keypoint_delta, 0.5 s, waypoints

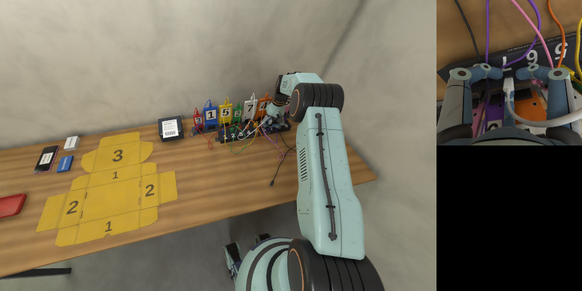R 287 692 634, -4 100 -4, -87 -1 50, 26, tips 0 -21 133, 18 11 133, -18 11 133. Base. Camera 1509, 0 82 58, 100 0 0

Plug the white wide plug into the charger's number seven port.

R498484498501499521512500497t500506499i495497500m504497500 B500500500
